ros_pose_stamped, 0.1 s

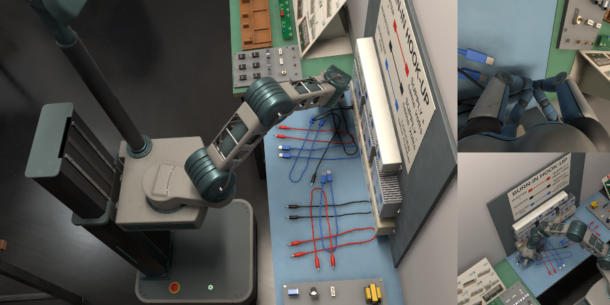R 569 368 54, -4 50 -87, 61 70 37, 7, tips 0 -15 153, 10 0 151, 0 11 151, -13 0 152. Base. Camera 469 -580 1377, -15 48 -87, 99 3 -16
pose: {position: {x: 0.5691, y: 0.3685, z: 0.0544}, orientation: {x: -0.306, y: -0.917, z: -0.238, w: 0.101}}
gripper: {position: 0.0069}
thumb: {thumb_x: 0.0000, thumb_y: -0.0153, thumb_z: 0.1529}
index: {index_x: 0.0096, index_y: 0.0000, index_z: 0.1506}
middle: {middle_x: 0.0000, middle_y: 0.0106, middle_z: 0.1510}
ring: {ring_x: -0.0126, ring_y: 0.0000, ring_z: 0.1523}
base: {forward: 0.0000, left: 0.0000, turn_left: 0.000}

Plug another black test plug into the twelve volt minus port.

pose: {position: {x: 0.5617, y: 0.3522, z: 0.0621}, orientation: {x: -0.346, y: -0.906, z: -0.228, w: 0.083}}
gripper: {position: 0.0000}
thumb: {thumb_x: 0.0000, thumb_y: -0.0106, thumb_z: 0.1506}
index: {index_x: 0.0040, index_y: 0.0000, index_z: 0.1470}
middle: {middle_x: 0.0000, middle_y: 0.0044, middle_z: 0.1474}
ring: {ring_x: -0.0035, ring_y: 0.0000, ring_z: 0.1466}
